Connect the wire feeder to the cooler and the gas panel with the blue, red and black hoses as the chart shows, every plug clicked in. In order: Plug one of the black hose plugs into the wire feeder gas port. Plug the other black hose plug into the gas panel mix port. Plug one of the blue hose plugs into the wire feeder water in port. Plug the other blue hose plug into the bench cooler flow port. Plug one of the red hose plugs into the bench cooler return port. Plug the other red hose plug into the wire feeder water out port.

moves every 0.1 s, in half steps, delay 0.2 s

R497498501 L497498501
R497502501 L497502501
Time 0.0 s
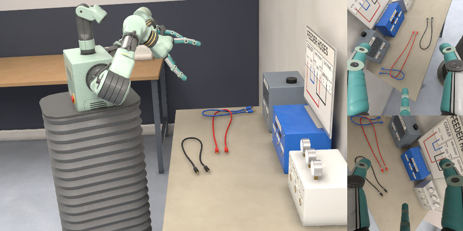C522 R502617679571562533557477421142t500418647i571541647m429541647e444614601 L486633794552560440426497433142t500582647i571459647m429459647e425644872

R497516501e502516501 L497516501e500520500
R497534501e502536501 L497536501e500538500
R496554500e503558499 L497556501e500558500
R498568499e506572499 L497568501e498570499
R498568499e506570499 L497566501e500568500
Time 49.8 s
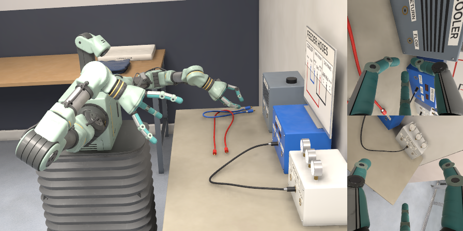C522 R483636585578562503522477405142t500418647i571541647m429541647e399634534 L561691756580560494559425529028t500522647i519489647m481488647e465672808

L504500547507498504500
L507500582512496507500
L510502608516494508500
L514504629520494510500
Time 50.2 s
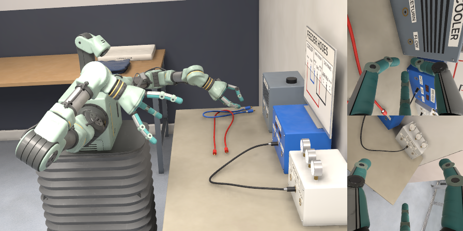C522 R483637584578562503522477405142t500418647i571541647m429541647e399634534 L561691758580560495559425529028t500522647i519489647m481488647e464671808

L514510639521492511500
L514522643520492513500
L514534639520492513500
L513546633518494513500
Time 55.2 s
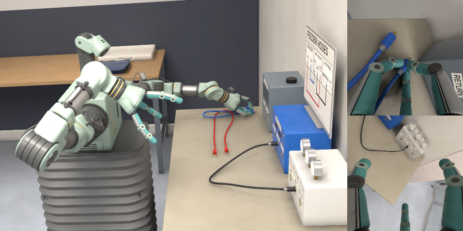C522 R483636584578562503522477405142t500418647i571541647m429541647e399634534 L582720805581557516556418511010t500511644i513496645m486496645e464684805

L482456442488506497500m511503495
L478460430486506496500i488503494
L477468420483506497500
L477474412483508497500t500497499
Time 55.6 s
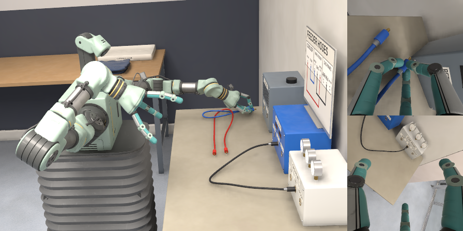C522 R483636585578562503522477405142t500418647i571541647m429541647e399634534 L581715801581557513555418513010t500511644i513496646m486495645e463681806

L475478409482508498500
L474480406479508499500
L472480405479508499500i487503494
L472482405479508499500
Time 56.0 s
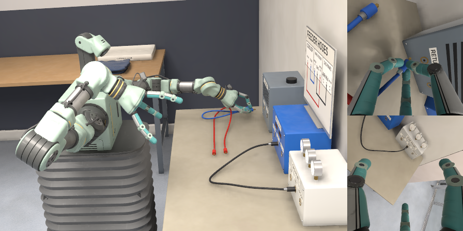C522 R483636585578562503522477405142t500418647i571541647m429541647e399634534 L578711788583556505554418518010t500511644i513496646m486495645e462681807

L472482405479508499500
L473484403479508499500
L473484403479508499500e511510490
L473484403479510499500i486502493e511510490
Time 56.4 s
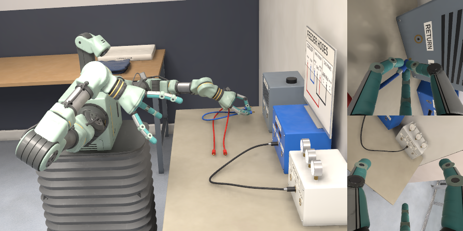C522 R483636584578562503522477405142t500418647i571541647m429541647e399634534 L574709774583556496555420524010t500510644i513496646m487495645e462682807

L472484405479510499500t500498499e515510488
L472482405479508499500
L473482403479508499500
L473482403479508499500
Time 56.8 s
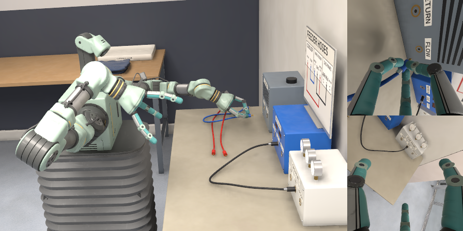C522 R483636584578562503522477405142t500418647i571541647m429541647e399634534 L570707759583554487556422530010t500510644i513496646m487494645e463684805

L473484403479508499500
L472484405479508499500
L472484405479508499500i485501493
L474484406482508498500
